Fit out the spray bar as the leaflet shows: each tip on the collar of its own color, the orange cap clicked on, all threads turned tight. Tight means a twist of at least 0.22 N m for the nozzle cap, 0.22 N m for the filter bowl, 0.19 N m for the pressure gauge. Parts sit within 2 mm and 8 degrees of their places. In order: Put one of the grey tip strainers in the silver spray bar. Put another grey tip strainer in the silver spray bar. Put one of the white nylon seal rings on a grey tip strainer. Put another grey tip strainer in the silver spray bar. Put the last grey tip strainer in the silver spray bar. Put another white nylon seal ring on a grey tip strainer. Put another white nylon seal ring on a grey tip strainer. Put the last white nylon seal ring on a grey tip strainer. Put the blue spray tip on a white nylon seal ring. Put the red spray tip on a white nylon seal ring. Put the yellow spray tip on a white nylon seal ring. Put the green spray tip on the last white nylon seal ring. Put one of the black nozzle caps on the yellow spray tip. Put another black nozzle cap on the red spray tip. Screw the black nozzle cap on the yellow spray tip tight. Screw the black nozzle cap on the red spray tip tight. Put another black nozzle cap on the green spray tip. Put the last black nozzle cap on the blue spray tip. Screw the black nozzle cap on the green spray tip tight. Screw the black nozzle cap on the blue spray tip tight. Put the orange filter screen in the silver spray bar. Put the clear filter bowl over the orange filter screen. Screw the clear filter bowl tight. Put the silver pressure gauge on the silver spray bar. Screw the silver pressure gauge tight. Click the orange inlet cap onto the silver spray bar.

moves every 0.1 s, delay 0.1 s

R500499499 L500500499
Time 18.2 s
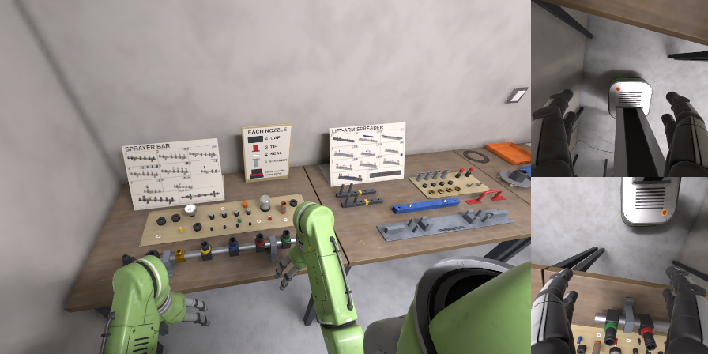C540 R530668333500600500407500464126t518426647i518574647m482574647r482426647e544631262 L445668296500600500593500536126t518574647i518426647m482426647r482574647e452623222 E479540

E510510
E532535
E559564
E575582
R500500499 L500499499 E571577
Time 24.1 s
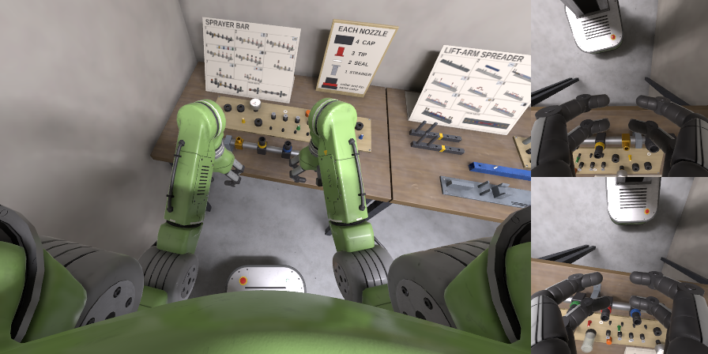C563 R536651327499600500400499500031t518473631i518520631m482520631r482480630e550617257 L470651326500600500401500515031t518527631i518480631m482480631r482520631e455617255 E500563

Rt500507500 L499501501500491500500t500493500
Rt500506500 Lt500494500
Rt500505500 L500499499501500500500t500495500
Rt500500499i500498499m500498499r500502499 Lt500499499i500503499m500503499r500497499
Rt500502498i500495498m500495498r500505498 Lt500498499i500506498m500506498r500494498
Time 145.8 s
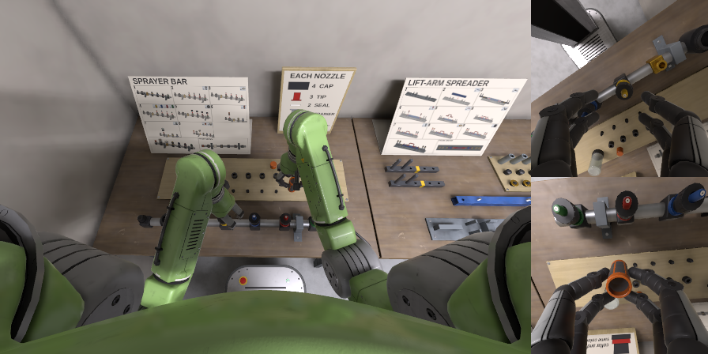C563 R522660327501600500400501504023t518480647i518519647m482514646r482486646e547625259 L470659300500600500408500539059t518538647i518462647m482462647r482538647e449624231 E500563

R489498492499496501500t500506498i500491497m500495498r500505498 L487502499500466501500
Rt500507498i500490497m500494498r500506498 L493501499500481501500
Rt500509497i500487495m500493497r500507497
hold
Rt500507498i500489497m500499500r500501500
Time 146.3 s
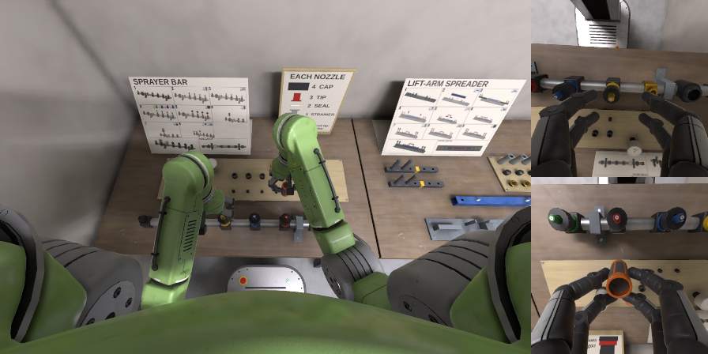C563 R518659324500600499400500499021t518481646i518519646m482508643r482493643e547624259 L465660300500600500400500498059t518538647i518462647m482462647r482538647e450625230 E500563

R500499499t500506498i500491497m500502501r500498501
Ri500492497
Rt500505499i500493498m500503501r500497501
Rt500504499i500494498m500503501r500497501
Rm500503501
R500499498r500498501
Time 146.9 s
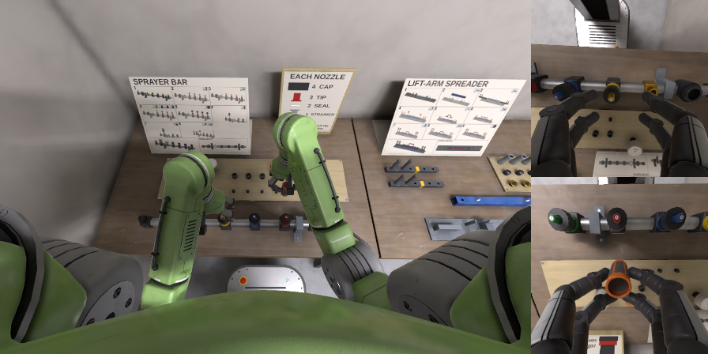C563 R518659324500600499400500499022t518481647i518519646m482510644r482490644e547624259 L465660300499600500400499499059t518538647i518462647m482462647r482538647e450625230 E500563

L501499499
hold
hold
L500500499
B499504505
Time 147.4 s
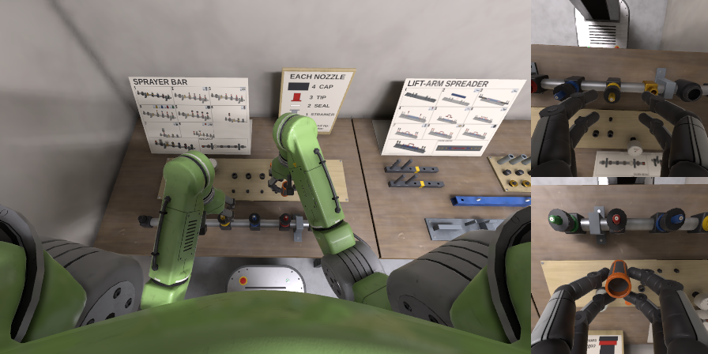C563 R518659324500600499400500499022t518481647i518519646m482512645r482488645e547624258 L465660300499600500400499499059t518538647i518462647m482462647r482538647e450625230 E500563

B498512517
B497523532
B496533546
R493499499 B494541557
B492547566
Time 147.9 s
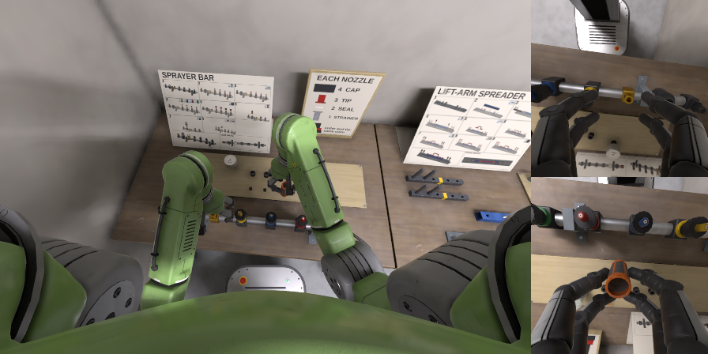C563 R517659324499600499400499499022t518481647i518519646m482512645r482488645e545624258 L464660300499600500400499499059t518538647i518462647m482462647r482538647e448625229 E500563

B491551571
B491552574
B491550571
B492547566
B493541557
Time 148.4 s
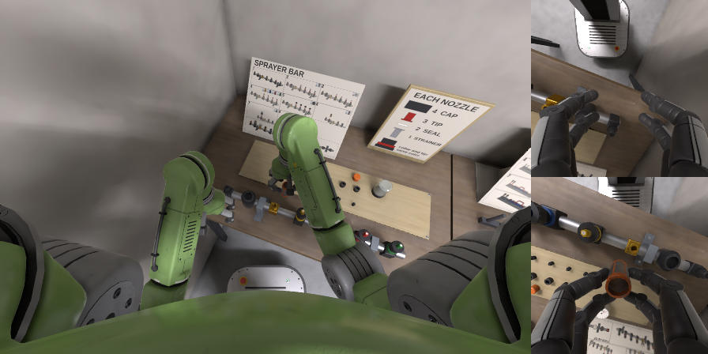C563 R518659324500600499400500499022t518481647i518519646m482512645r482488645e551624257 L466660299500600500400500499059t518538647i518462647m482462647r482538647e454625231 E500563

B495532546
B497522532
B499512517
hold
hold
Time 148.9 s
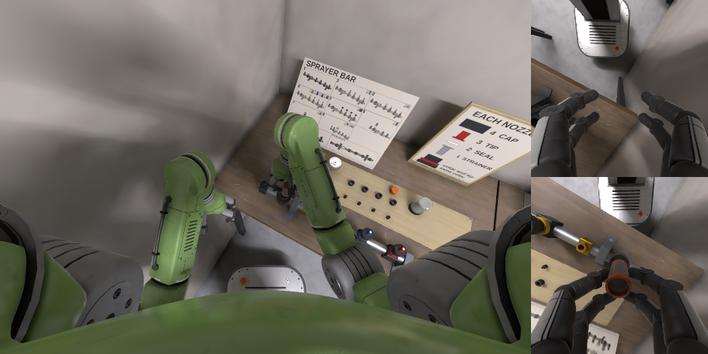C563 R519659324500600499400500499022t518481647i518519646m482512645r482488645e549624259 L466660300500600500400500499059t518538647i518462647m482462647r482538647e452625230 E500563

hold
hold
hold
hold
hold
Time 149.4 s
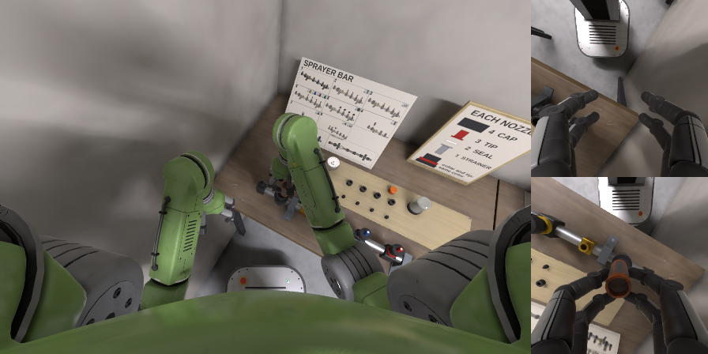C563 R518659324500600499400500499022t518481647i518519646m482512645r482488645e547624259 L465660300499600500400499499059t518538647i518462647m482462647r482538647e450625230 E500563

hold
hold
R502500500
R500503506
R499508514e496502511
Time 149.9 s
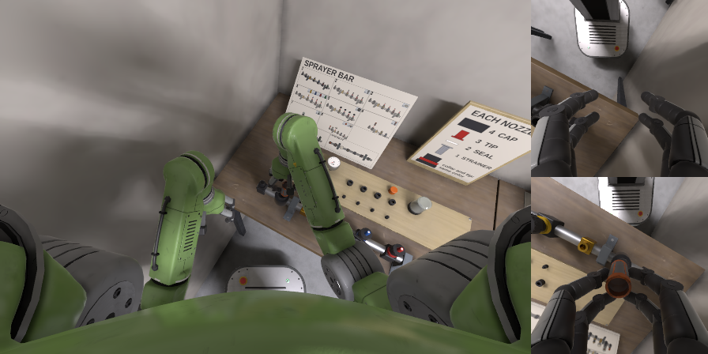C563 R518659324500600499400500499022t518481647i518519646m482512645r482488645e546624259 L465660300499600500400499499059t518538647i518462647m482462647r482538647e450625230 E500563

R498517519e496504512
R498524519501499500500
R499524513
R501518506
R501510501
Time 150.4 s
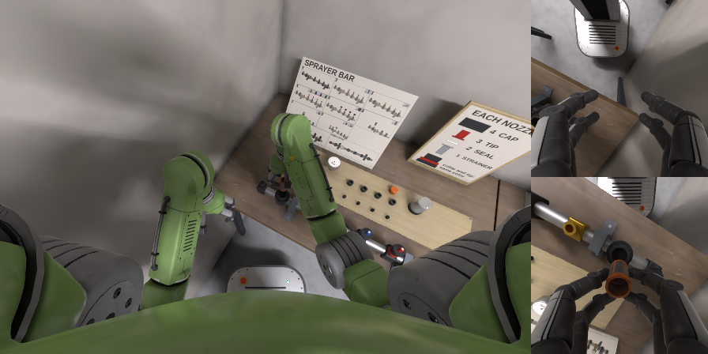C563 R517670333500600499400500498022t518481647i518519646m482512645r482488645e545628264 L465659300499600500400499499059t518538647i518462647m482462647r482538647e450625229 E500563

hold
hold
hold
hold
R500499493506500500500
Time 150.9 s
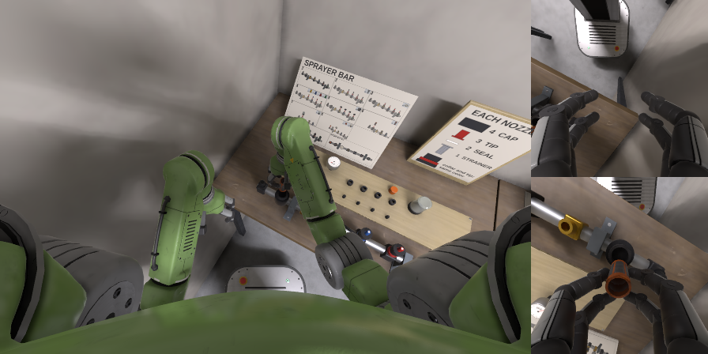C563 R517671333500600500400500498022t518481647i518519646m482512645r482488645e545629264 L465659300499600500400499499059t518538647i518462647m482462647r482538647e450625230 E500563

R500499486511500500500
R500501484510500501500
R500502488507500501500
R500503494
R500503498
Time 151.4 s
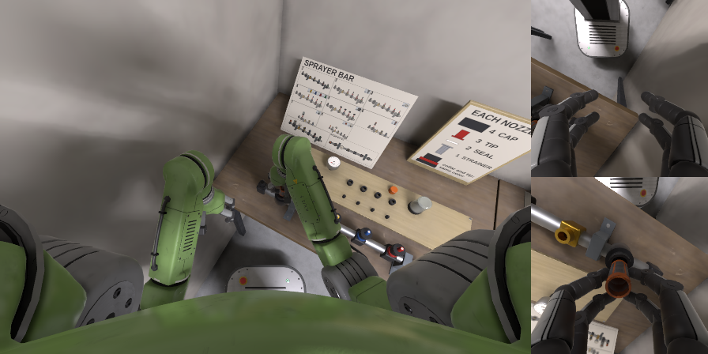C563 R517671328499599514400499498022t518481647i518519646m482512645r482488645e548633254 L465659300499600500400499499059t518538647i518462647m482462647r482538647e450625230 E500563

R500502499
R500502498499500500500
R500502499496500500500
R500502501493500499500
R500502502491500500500
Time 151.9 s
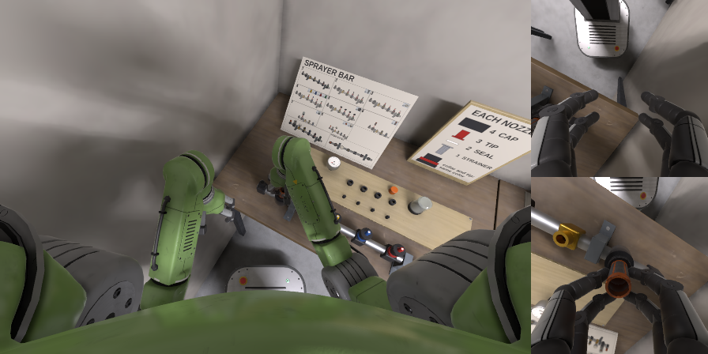C563 R517673328500600508400500498022t518481647i518519646m482512645r482488645e548633256 L465659300499600500400499499059t518538647i518462647m482462647r482538647e450625230 E500563

R500503503491500500500
R500504502494500500500
R500505501
R501504499
R501503498
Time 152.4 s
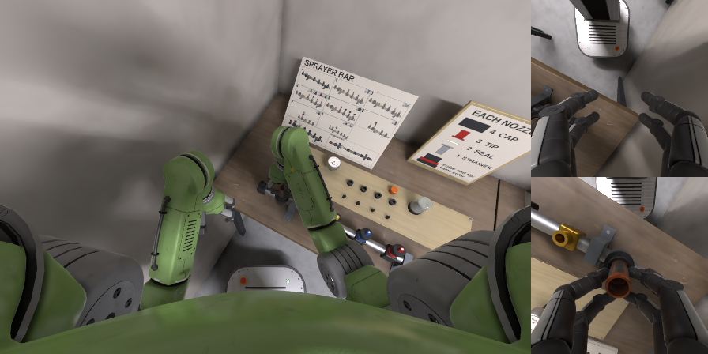C563 R517675328500600499400500498022t518481647i518519646m482512645r482488645e546631260 L465659300499600500400499499059t518538647i518462647m482462647r482538647e450625230 E500563

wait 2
R500500500
hold
Ri500496499
Rt500501500i500499500
Rt500499500i500501500
Rt500498500i500501500m500502500r500498500
R500499499t500498500i500502500m500503500r500497500
R500495499t500497500i500502500m500504500r500496500
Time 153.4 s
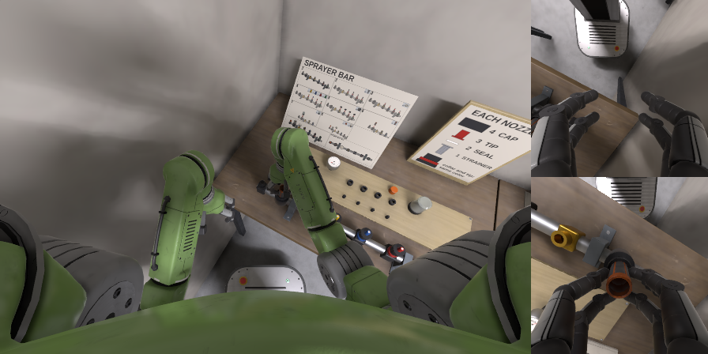C563 R517675329500600500400500498025t518479647i518520647m482512645r482488645e546632260 L465659300499600500400499499059t518538647i518462647m482462647r482538647e450625230 E500563

R500491499t500495500i500506500m500508501r500492501
R500486499m500510501r500489501
R501483499m500509502
R500479499m500507501r500493501
R502477500t500499500i500501500m500505501r500495501e499485502
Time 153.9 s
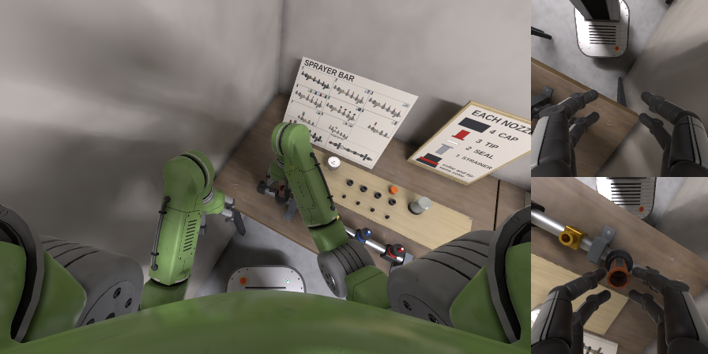C563 R517669329500600500400499498036t518474647i518526647m482523646r482476646e546628261 L465659300499600500400499499059t518538647i518462647m482462647r482538647e450625230 E500563

R511479506500496500500t500493500i500507500m500509501r500491501
R523483512500492500500t500492500i500507500m500508500r500492500
R535487517500488500500i500506500
R545490518500484500500m500503500r500497500
R551498513500481499500
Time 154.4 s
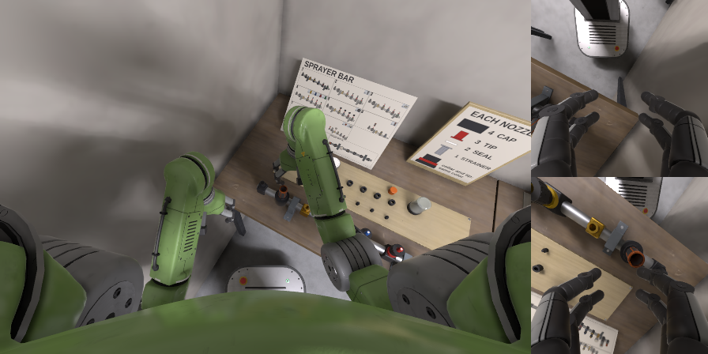C563 R528661335499600500401499484050t518466647i518533647m482533647r482467647e548622265 L465661300500600500400500499059t518538647i518462647m482462647r482538647e450626230 E500563

R554505506501478499500m500501500
R554510499501476499500
R553512494501475499500
R553512492500474499500
R553512490500473499500
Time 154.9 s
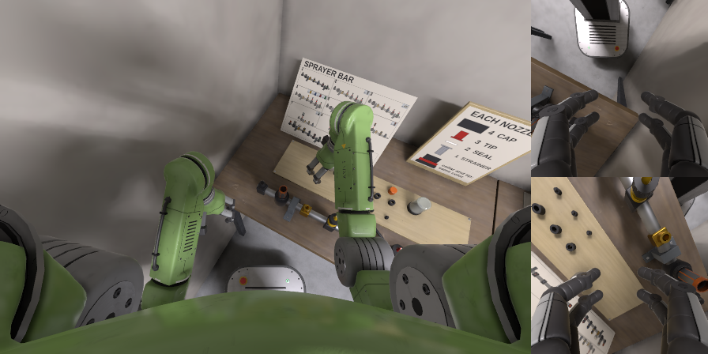C563 R556665336499600500417499445051t518466647i518533647m482534647r482466647e553621262 L465661300500600500400500499059t518538647i518462647m482462647r482538647e450626230 E500563

R553511489501472499500
R553511488501471499500
R554510488501471499500
R553509488500471499500
R553508488500471498500
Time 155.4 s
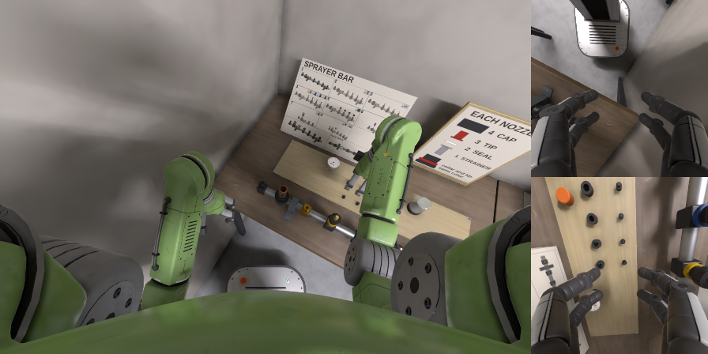C563 R585671331498600500456499410051t518466647i518533647m482534647r482466647e558620261 L465661300500600500400500499059t518538647i518462647m482462647r482538647e450626230 E500563

R553507488501472498500
R553507487501474499500
R553506487500475499500
R553506487500476499500
R553505487501477499500
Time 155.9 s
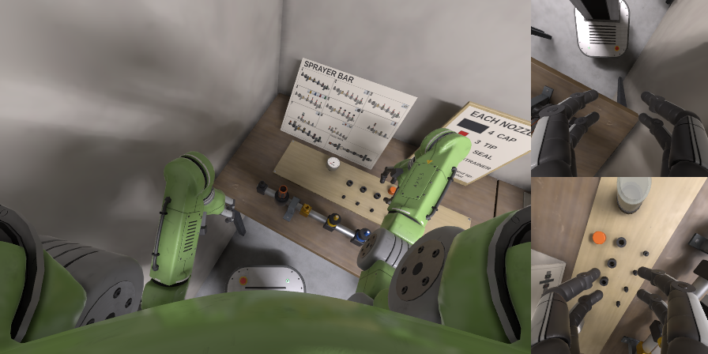C563 R611674325499600500499500400051t518466647i518533647m482534647r482466647e566618264 L465661300500600500400500499059t518538647i518462647m482462647r482538647e450626230 E500563

R551504488501480498500
R547504489500484498500
R540503490500488499500
R532501492500491499500
R518500495
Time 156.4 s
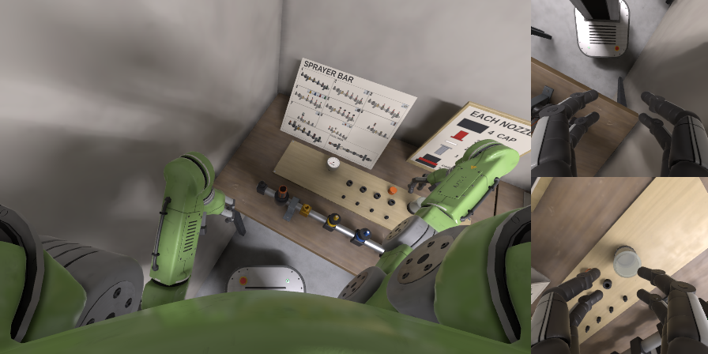C563 R636677319498600500532501405051t518466647i518533647m482534647r482466647e579614269 L465661300499600500400499499059t518538647i518462647m482462647r482538647e449626230 E500563

hold
hold
hold
hold
hold
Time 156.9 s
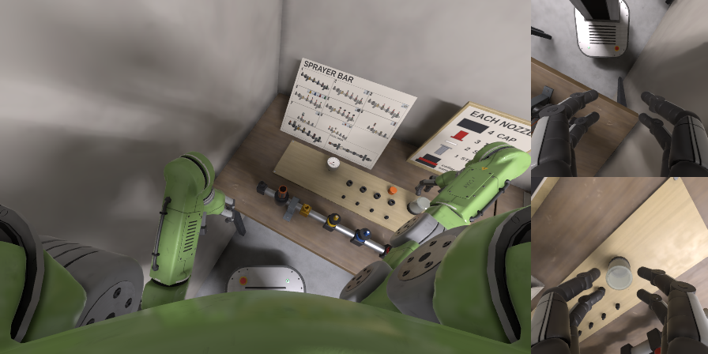C563 R641677318499600500536500407051t518466647i518533647m482534647r482466647e581614270 L465661300499600500400499499059t518538647i518462647m482462647r482538647e450626230 E500563

R499499500
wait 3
R497504499
R497511499
R497517499
R499518499
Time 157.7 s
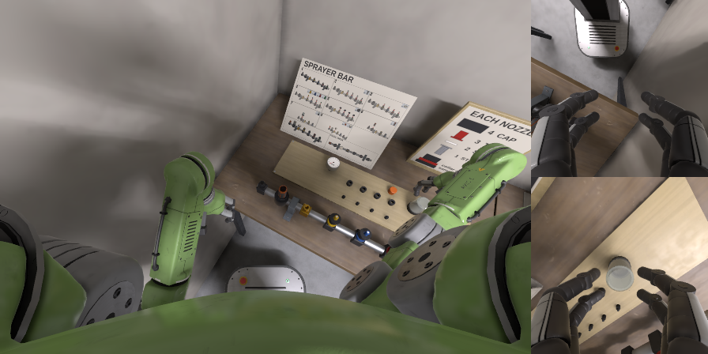C563 R641681319500600500536500407051t518466647i518533647m482534647r482466647e581616270 L465661300499600500400499499059t518538647i518462647m482462647r482538647e450626230 E500563

R499519499
R499517499
R499511499
R499505499t500503500i500497500m500497500r500503500
Rt500509500i500491500m500492500r500509500
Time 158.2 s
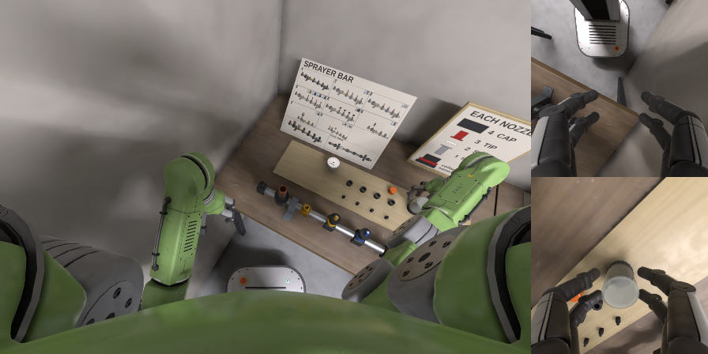C563 R640689318499600500536500407051t518466647i518533647m482534647r482466647e581618270 L465661300499600500400499499059t518538647i518462647m482462647r482538647e449626230 E500563

Rt500503499i500496499m500496499r500504499
Rt500512497i500482496m500482496r500518496
Rt500504500i500497500m500497500r500503500
Ri500497501m500497501r500503501
Rt500503499i500493498m500494499r500507498
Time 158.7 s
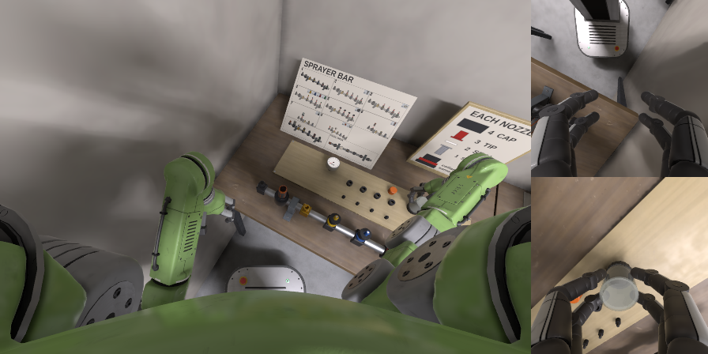C563 R640689318500600500536500407032t518476646i518524646m482523646r482476646e581618270 L465661300499600500400499499059t518538647i518462647m482462647r482538647e450626230 E500563

R499496499t500514495i500476491m500478492r500524491
R498491500500499500500t500523490i500466483m500467484r500534483
R489485503501496500500t500520492i500470486m500472487r500531486
R477482506500494500500t500517493i500473488m500476490r500528488
R464479511500490500500t499516494i500475490m500479492r500525490
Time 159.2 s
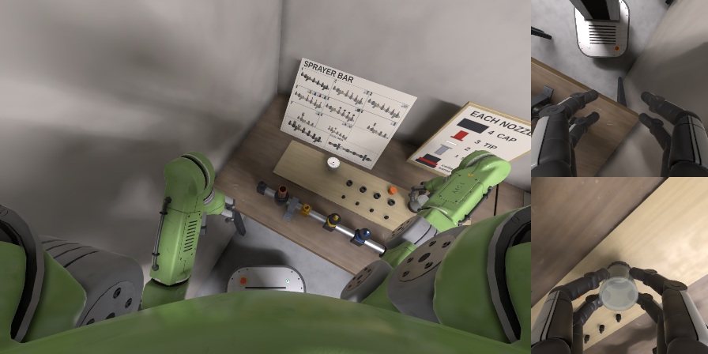C563 R637685319500600501539501408027t519478645i518521645m482520645r482479645e577617269 L465661300499600500400499499059t518538647i518462647m482462647r482538647e449626230 E500563

R455477514500486500500t499515494
R451478515500483500500i500476490m500480492
R450480515500481501500t499514495r500524491
R449481515500479501500i500476491m500480493
R449482515499478501500
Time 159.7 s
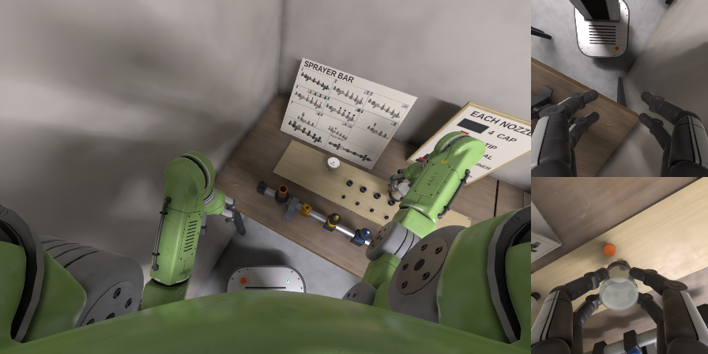C563 R614674327500600501564500423028t519478645i518521645m482520645r482478645e566615265 L465661300499600500400499499059t518538647i518462647m482462647r482538647e450626230 E500563

R448483514499477501500
R448483513500476501500e486498496
R448483512500474501500i500477491m500481493r500522491e487502497
R448483512500474501500t499513495i500478491m500482493e489500499
R447484511500474501500r500522492e490499501
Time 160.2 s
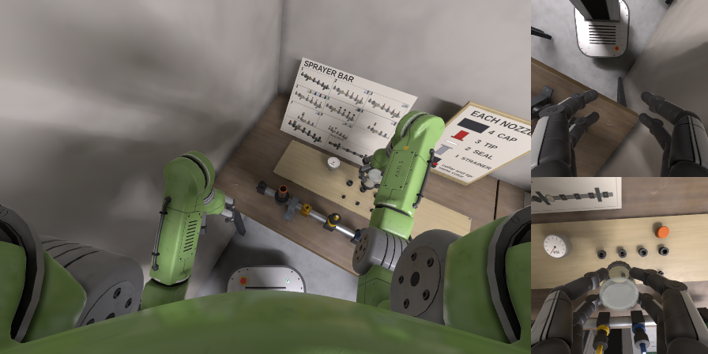C563 R589666334501600500589500454028t519478645i518522646m482520645r482479645e559614263 L465660300499600500400499499059t518538647i518462647m482462647r482538647e450625230 E500563

R447485509500474501500e490498502
R446485508500474501500
R446486507500474501500e490496505
R446487505500475501500e490497505
R446487503500476501500
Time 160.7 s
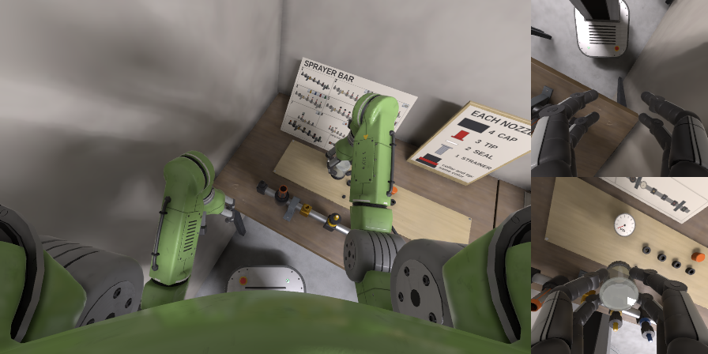C563 R558657339501600500600499505028t519478645i518522645m482520645r482478645e553612264 L465660300499600500400499499059t518538647i518462647m482462647r482538647e450625230 E500563

R445488499500477501500
R445491494500478500500e489497503
R447493488500479501500e489501499
R450496481500481501500e491501493
R460501471500484501500e496502484
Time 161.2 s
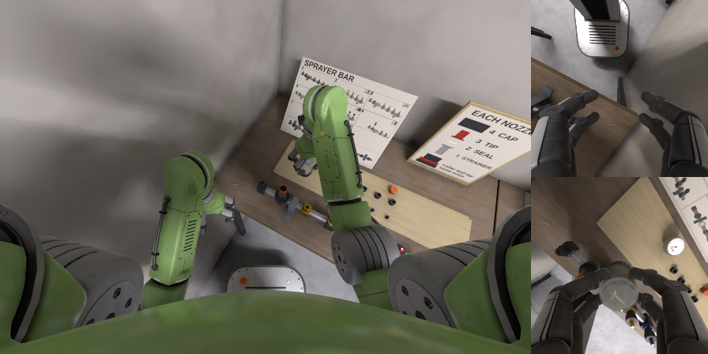C563 R529652336501600501590499544028t519478645i518522645m482520645r482478645e547610263 L465660300499600500400499499059t518538647i518462647m482462647r482538647e450625230 E500563

R472505465500487501500e501505477
R485507467499491501500
R494507474499494501500i501477491m501482494r501523491
R499505485
R500502495500499500500
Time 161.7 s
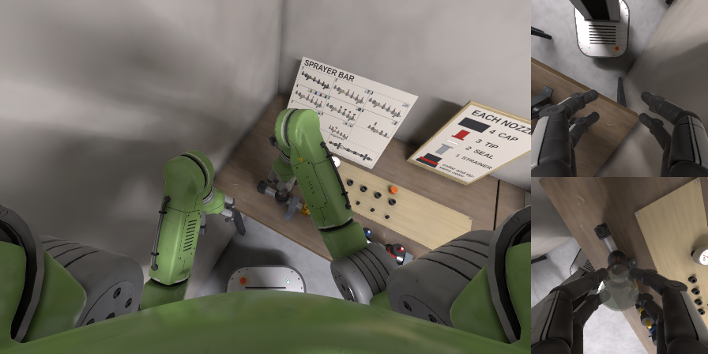C563 R519654322500600501580500560028t519478645i518522645m482520645r482478645e549612254 L465659300499600500400499499059t518538647i518462647m482462647r482538647e450625230 E500563

hold
hold
Rt500513496i501478491m501483494r501522491
hold
hold
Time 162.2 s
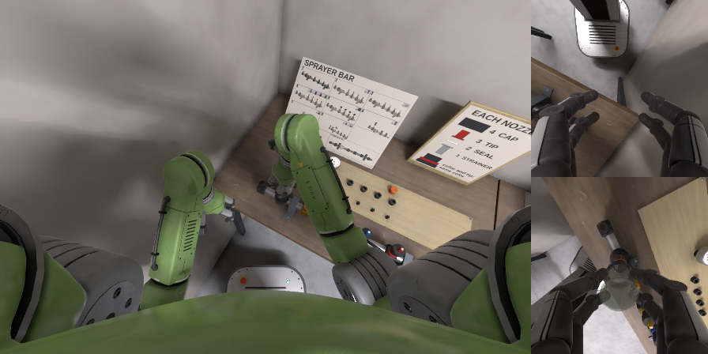C563 R519655321500600500580500560028t519478645i518522645m482520646r482478645e549612253 L465659300499600500400499499059t518538647i518462647m482462647r482538647e450625230 E500563

hold
R501500499t499511496i501479492m501484495r501520492
Ri501480492m501485495r501520492
R501500499i501481493m501486495r501519493
Ri501481493m501486495r501519493
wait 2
R498501503
R496502506i501481492m501486495r501520492
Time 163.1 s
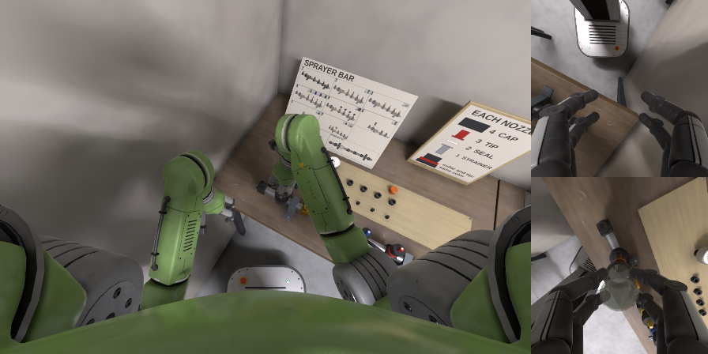C563 R519655321500600500580500560028t519478645i518522646m482521646r482478645e549612253 L465659300499600500400499499059t518538647i518462647m482462647r482538647e450625230 E500563

R496504506i501481492m501486495r501520492
R497507504i501480492m501486495r501520492
R498514501i501479492m501485495r501520492
R499519500
R501522499
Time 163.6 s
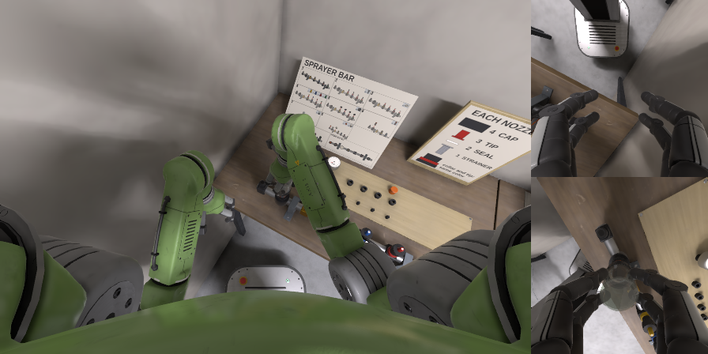C563 R517660324500600500580500560028t519478645i518522645m482521646r482478645e548616255 L465659300499600500400499499059t518538647i518462647m482462647r482538647e450625230 E500563

R501520499500500501500
R500515499
R500510499
R500507499
R500506499500504500500i501481493m501486496r501519493
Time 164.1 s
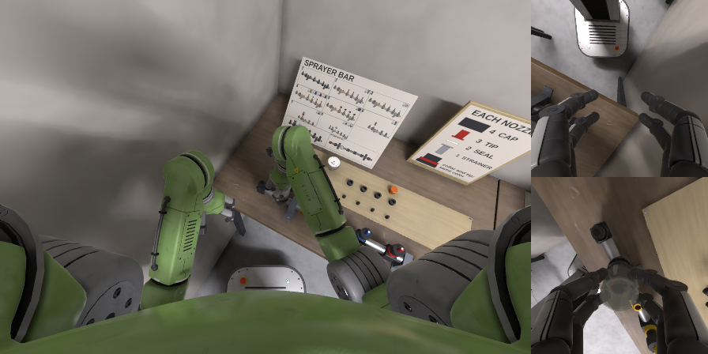C563 R517669324500600500580500560028t519478645i518522645m482521646r482478645e548620255 L465659300499600500400499499059t518538647i518462647m482462647r482538647e450625230 E500563

R500503499500524500500t499510497i501482493m501487496r501518493
R500502499500545500500t499509497i501483494m501488496r501517494
R500502499500556500500i501483494m501488497r501516494
R501502499500559500500t500508497i501484494m501489497r501516494
R501502499500559500500i501484494m501489497r501516494
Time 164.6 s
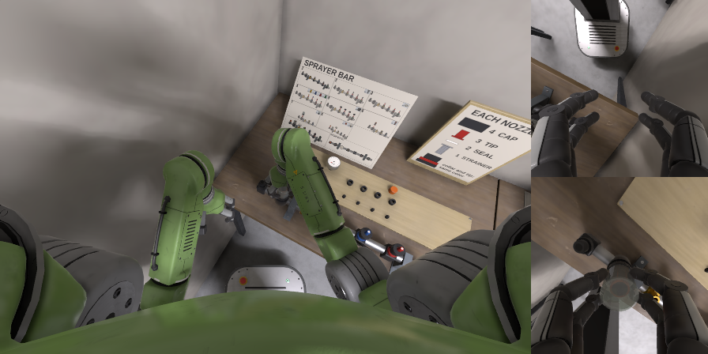C563 R517670324500600500600500499028t518477645i518522645m482521646r482479645e548623255 L465659300499600500400499499059t518538647i518462647m482462647r482538647e450625230 E500563

R501502499499559500500i501483494m501488497r501516494
R501502499499559500500t499510497i501482493m501487496r501518493
R501502499500559500500t499511497i501480493m501486496r501519493
R501502499500559500500t499511496i501480492m501485495r501520492
R501502499500559500500i501480493m501486496r501520493
